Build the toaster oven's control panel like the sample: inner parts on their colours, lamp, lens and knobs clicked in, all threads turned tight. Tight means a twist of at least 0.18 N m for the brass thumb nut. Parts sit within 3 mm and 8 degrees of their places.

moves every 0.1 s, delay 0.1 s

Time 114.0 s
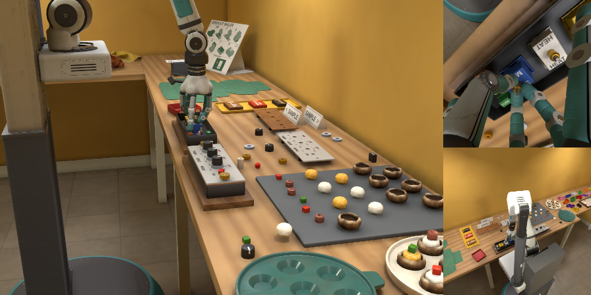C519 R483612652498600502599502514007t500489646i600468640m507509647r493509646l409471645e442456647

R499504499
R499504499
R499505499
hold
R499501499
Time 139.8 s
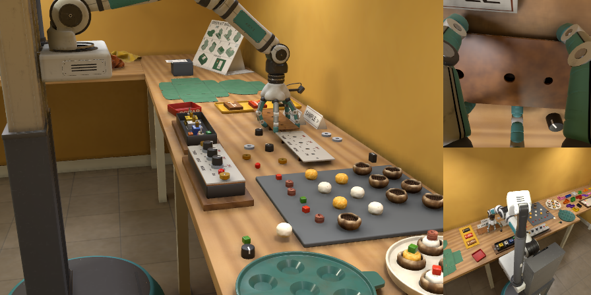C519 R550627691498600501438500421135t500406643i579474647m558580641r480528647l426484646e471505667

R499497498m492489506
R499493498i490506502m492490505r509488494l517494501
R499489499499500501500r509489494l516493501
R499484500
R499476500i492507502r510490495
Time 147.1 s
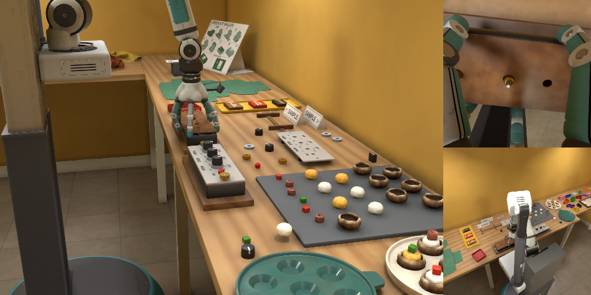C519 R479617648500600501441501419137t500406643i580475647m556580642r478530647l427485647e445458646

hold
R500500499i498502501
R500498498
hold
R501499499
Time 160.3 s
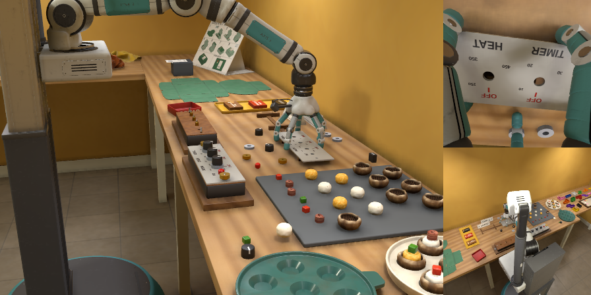C519 R568627642502600500559499581155t500401641i578474646m556577644r464550646l424479646e477516642

Rr503496500l508499501
Rr503496500
Rr503496500l508499501
Rr503496500
Rr503496500l508499501
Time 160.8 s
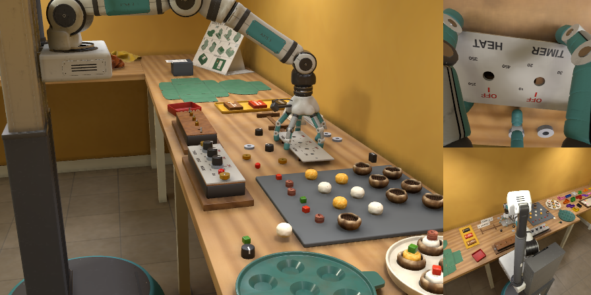C519 R568627642502600500559499581151t500400641i578474646m556577644r468544646l425479646e477516642

Rr503496500
Rr503496500l504498501
Rr503496500
Rr503496500
Rr503496500l504498501
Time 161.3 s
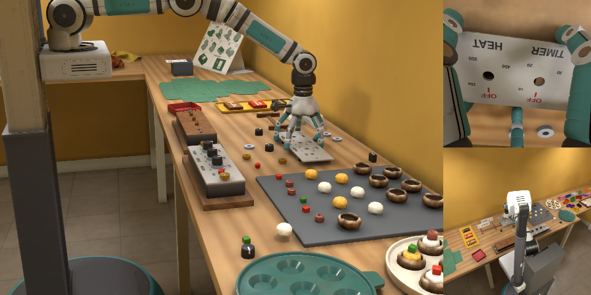C519 R568627642502600500559499581146t500400641i578474646m556577644r472539647l424479646e477516642

Rr503496500
Rr503496500
Rr503496500l504498501
Rr503496500
Rr503496500
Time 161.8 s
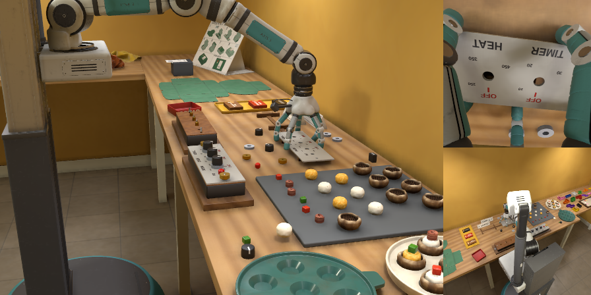C519 R568627642502600500559499581141t500400641i578474646m556577644r476533647l424479646e477516643

Rr503496500l503498501
Rr503496500
Rt500504502i498501501m499498501r500499500
Rt500519507i493503502m495494503r503496498l509500502
R498499499t500523508i487505503m492489505r506493497l515501503
R498499499500500499500t500523507i485505503m491487506r509489495l519502503
Rt500520506m491486506r509487495l520500502
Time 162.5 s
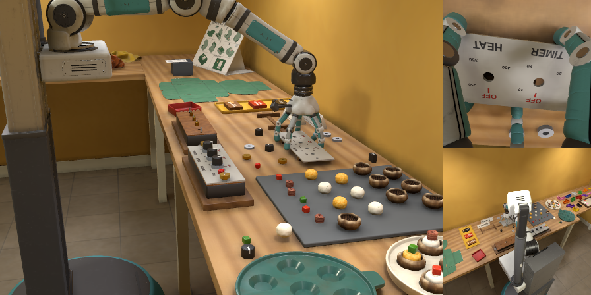C519 R568627642502600499559500581135t500405643i575475647m555576644r478530647l424481646e477516643

R500500500i488505502m490486506r509488495l518497502
Ri490506501r509489495l517495501
hold
Ri491507501m491488505r510490495l516493501
hold
hold
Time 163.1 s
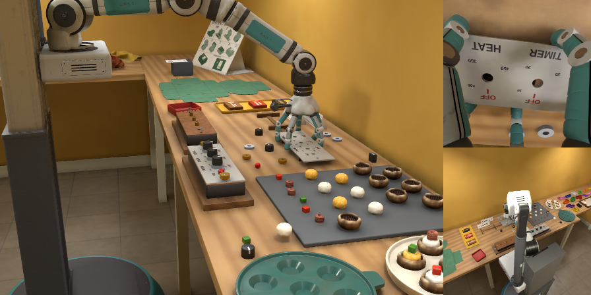C519 R568627642502600499559499581133t500406644i573476647m553576645r477530647l426484647e477516643

R499496499t499518505i491508502l517492502
R499492499
R499488499
R499484501t499517505i491508501m491488505r511491496l518491502
R493475504
R485467508t499516505i492508501m491488505
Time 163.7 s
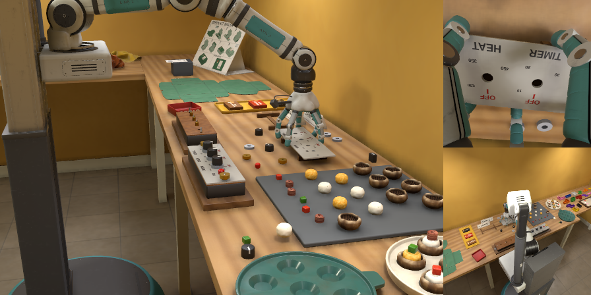C519 R568623642502600500559499581133t500407644i573477648m553576645r477530647l426484647e476512642

R472465515t499516505
R459472522t499516504
R450482528t499516505l519491502
R446492530500499501500t498516505i493507501
R445498530t498516505
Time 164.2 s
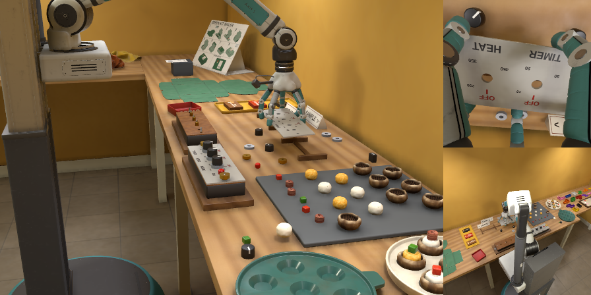C519 R551609651503600500559498581132t500407644i572478648m552576645r478530647l425483647e467485647

R445499530t498516505
R445498530t498516505
R445498530t498516505r510492496
R445499530t498516505
R446499529500499501500t498516505
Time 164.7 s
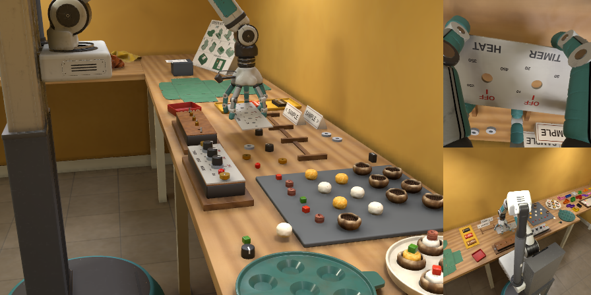C519 R522609668503600500558498581132t500407644i572478648m552576645r478530647l425483647e454468655

R452499525t498516505
R460499521t498516505i494507501m491489505
R474501513t498516505
R486502506t498516505
R495501502t498516505
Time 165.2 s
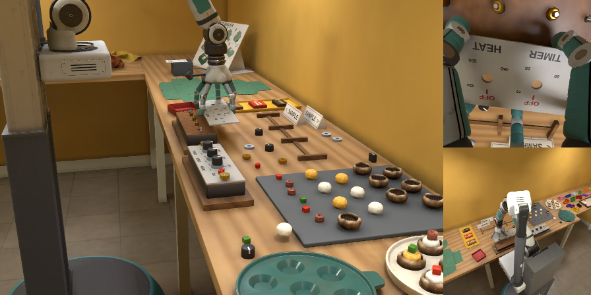C519 R499609680503600500557499582132t500407644i572478648m552576645r478530647l425483647e445461662

Rt498516505
Rt498516505m492488505
Rt498516505
R498499498t498516505
R493498497499499500500t498516505
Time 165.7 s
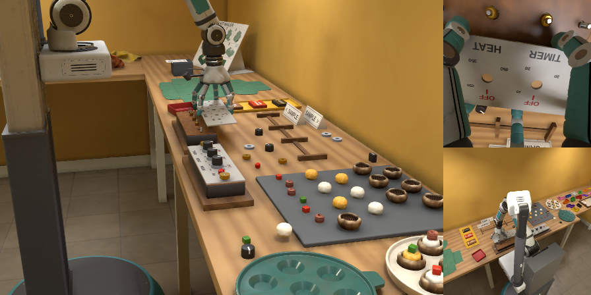C519 R497610681502600500557499582132t500407644i572478648m552576645r478530647l425483647e445461663

R487498496t498516505
R478499495498499501500t498516505m491488505
R471501494498499502500t498516505
R470502493498499502500t498516505
R472502493498499502500t498516505
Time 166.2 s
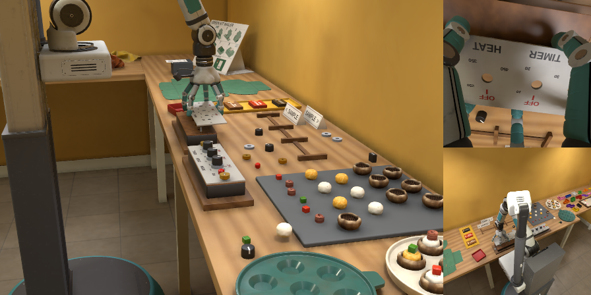C519 R487610679500600498556501583132t500407644i572478648m551576645r478530647l425483647e442458663

R481502495t498516505
R490501497t498516505
Rt498516505
Rt498516505
Rt498516505
R499499499t498516505
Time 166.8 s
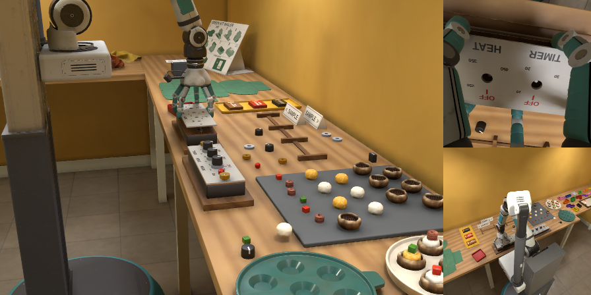C519 R480611677499600497555503583132t500407644i572478648m551576645r478530647l425483647e440457663

Rt498516505
Rt498516505
R500499499t498516505
R500501499t498516505l520492502
R499502499t498516505
R499502499t498516505
R499502499t498516505
R500502499t498516505
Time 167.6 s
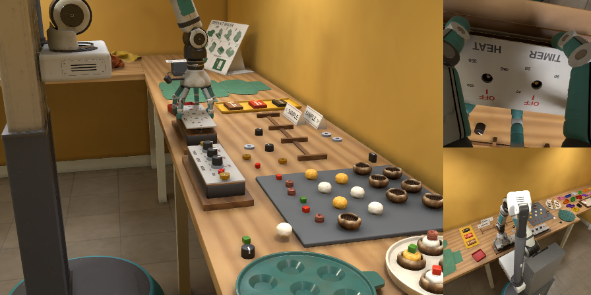C519 R480613677499600497555503583132t500407644i572478648m551576645r478530647l425483647e441458663

R500501499t498516505
R500501499t498516505
R499501499t498516505
Rt498516505r509492496
Rt498516505
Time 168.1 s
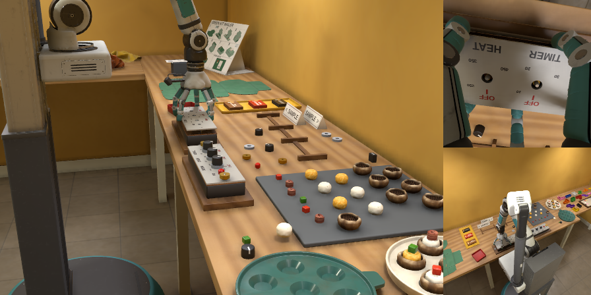C519 R480614677499600497555503583132t500407644i572478648m551576645r478530647l425483647e442459664

Rt498516505
Rt498516505
Rt498516505
Rt498516505
R499499498t498516505
Rt498516505
R499499498499499501500t498516505
Rt498516505
R500499499500500500500t498516505
Rt498515504i495505500m493490504r508492496l518492501
R499500499t499513504i497503500m494492503r507494497l515492501
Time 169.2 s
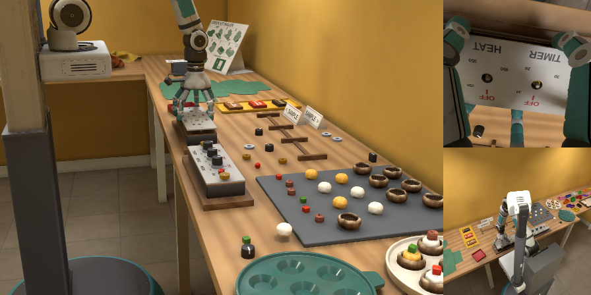C519 R480614677499600496555504584132t500407644i572478648m551576645r478530647l425483647e442459664

R499501499t499513504i499502500m496493503r506495497l513492501
R499502499t499512504m497494503r505495498l511492502
R499503499t499512504i500501501m498495503r505496499l511493502
R499504499499500499500t499511504r504496499l510493502
R499504498t499511504i500501500m497496502r504497499l510493501
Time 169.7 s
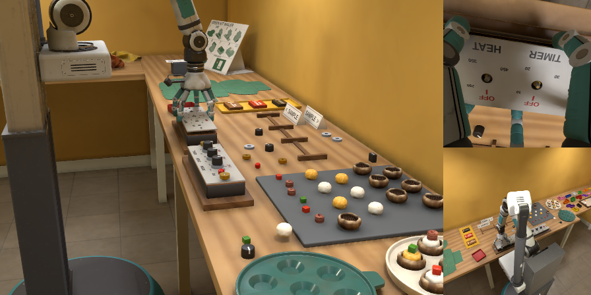C519 R480615677499600497555503583133t500407644i573478648m553576645r478530646l424482646e442459664

R499505498m497496502l509493501
R498505498500500501500t500510503i497500500m499496501r503497499l507497501
R499498499500500500500
R498498498t500509503
hold
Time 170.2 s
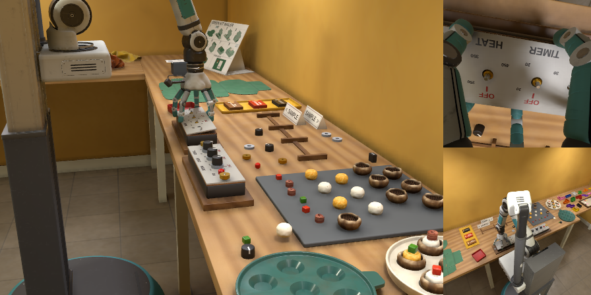C519 R481615677501600495554504584127t500413646i575476647m554575645r479529646l426480647e442459664

hold
hold
hold
R497500498502501500500i498501501r501499500l505498501
R497499499t500497499i505499499m501501499r490514503l497496499
Rt500487495i516495495m504506496r472539500l484491496
